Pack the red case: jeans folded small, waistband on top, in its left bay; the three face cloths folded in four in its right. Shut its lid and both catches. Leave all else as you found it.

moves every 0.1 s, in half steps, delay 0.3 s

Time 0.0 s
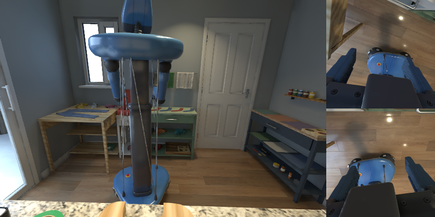C516 R478607666500600500599500515094e493572592 L377602662500600500599500515094e387566586

hold
B500501500
B501505499
B502511498
B503517498
B504523497
B505528496
B506532495
B507536495
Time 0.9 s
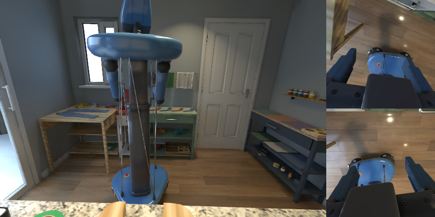C516 R474607666500600500599500514094e487572591 L372602663499600500599501514094e381566587

L500500500 B508541494
B509546493
B509550492
B510554492
B511557492
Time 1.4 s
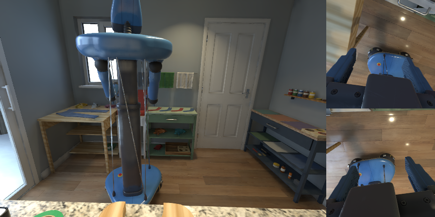C516 R456607667500600500599500512094e467572592 L355602665500600500599500512094e361566590

B511560491
B512563491
B512566490
B513568490
B513569490
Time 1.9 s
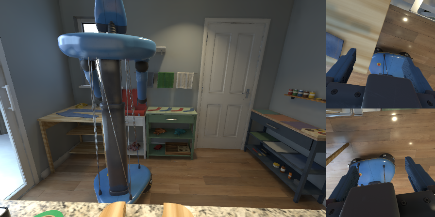C516 R429607668500600500600500509094e436572593 L328602670500600500600500509094e330566594

B513571490
B513572489
B514572489
B514571490
B514571490
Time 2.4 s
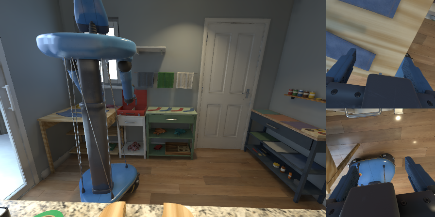C516 R396607671500600500600500505094e400572595 L294602676500600500600500505094e294566601

B513571489
B513570489
B513568490
B513566491
B512564491
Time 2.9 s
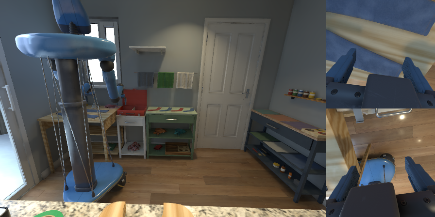C516 R362607675500600500600500501094e363572599 L261602685500600500600500501094e257566609

B511561491
B511557491
B510554492
B509550493
B508546493
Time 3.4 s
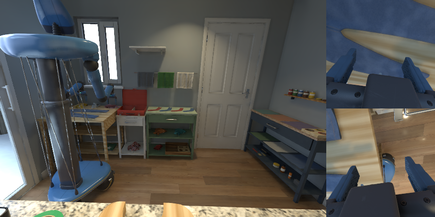C516 R331607680500600500600500497094e330572604 L230602693500600500600500497094e225566618

B508542493
B507538494
B506533496
B505528496
B504522497
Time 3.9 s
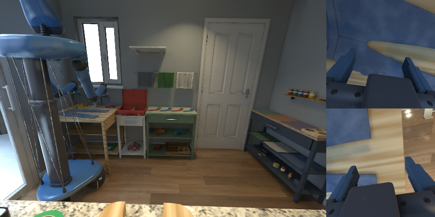C516 R309607684500600500600500495094e307572608 L209602700500600500600500494094e202566624

B503517497
B502512498
B502507499
hold
hold
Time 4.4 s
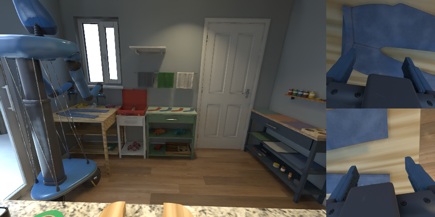C516 R298607686500600500600500493094e296572610 L198602704500600500600500493094e192566628

hold
hold
hold
hold
hold
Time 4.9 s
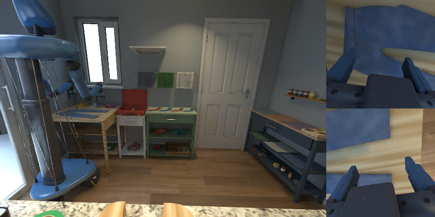C516 R298607687500600500600500493094e296572610 L197602704500600500600500493094e192566628

hold
hold
R501502504500492500500 L496502503500492500500
R502504510500482500493 L491506506500482500493
R503508516500474500500 L487512508500474500500
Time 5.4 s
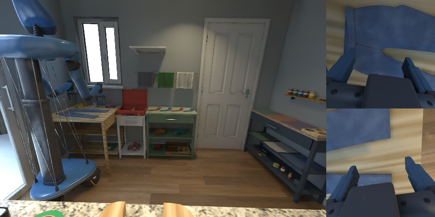C516 R297607687500600500600500493094e296572610 L197602704500600500600500493094e191566628

R504510520500468500489 L486514513500468500489
R504510522500466500500 L484514513500466500500
R504512522500466500495 L484514513500466500484
R504512520500464500500 L484516511500464500500
R504510520502464500496 L484514511502464500496
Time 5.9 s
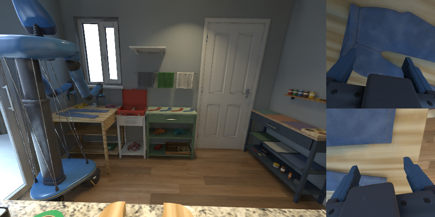C516 R298609690500600500599500515083e296570614 L194605707500600500599500515090e190565630

R504510520502466500500 L484514511500466500500
R504510520500466500495 L484514513500466500495
R506510521500466500500 L484514513500466500500
R506512519500466500496 L484514513500466500496
R504510520500466500500 L484516511500464500500
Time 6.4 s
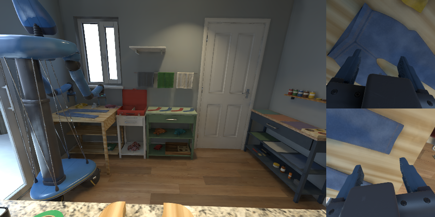C516 R299612696500600500588500547069e297568618 L190609710500600500589500546069e188563632

R502510520500464500495 L484516511502464500496
R504510522502464500500 L484514513502466500500
R504510520502466500496 L484514513500466500495
R504512520500466500500 L484514513500466500500
R504512522500466500496 L484514513500466500496
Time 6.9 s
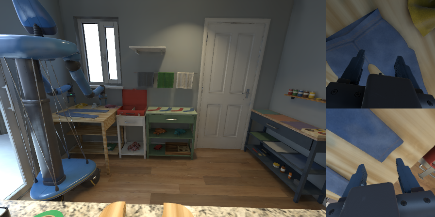C516 R300615702500600500568500573060e297565623 L185613713500600500568500573061e186562634

R504510522500466500500 L484514513500466500500
R504510520500466500495 L484514511500466502495
R504510520500466500500 L484514511500464502500
R504510520502466500500 L484514511500466500500
R503508516500472500500 L486512511500472500500
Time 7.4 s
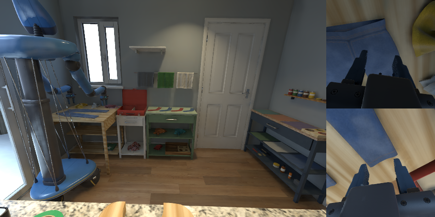C516 R301619708500600500540500591047e298560628 L181618717500600500541500591047e185559638

R502506512500480500500 L491508508500480500500
R501502506502488500500 L495502505502490500500
R500500500500496500497 L498500500502496500497
L500500498500500500497
L502500498500500500497
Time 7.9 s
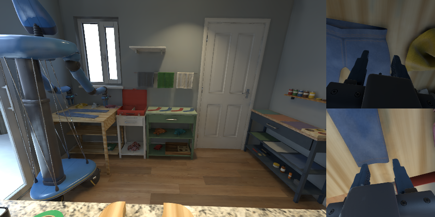C516 R302621712500600500516500599047e298557632 L178621720500600500516500599047e183556641

L502498500500500500500
hold
L500500500
hold
hold
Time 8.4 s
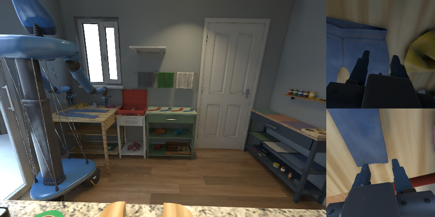C516 R302621712500600500515500599044e298557632 L178621720500600500515500599044e183556641

hold
R488510500 L516508501500496500500
R475524498500500500494 L533520504500490500494
R467538498 L546536508500484500500
R465548498500498500491 L546546508500480500491
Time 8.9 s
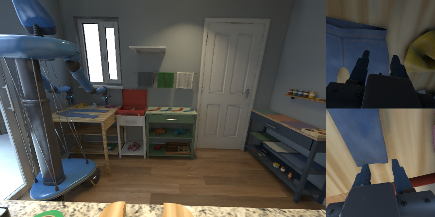C516 R301622712500600500515500599044e298557633 L179622720500600500514500599044e184556641

R476554500 L536554506500482500500
R488556500 L519556503500486500500
R496548499 L508550501502492500500
R498536498 L502538502502496500500
R500520498 L500520500
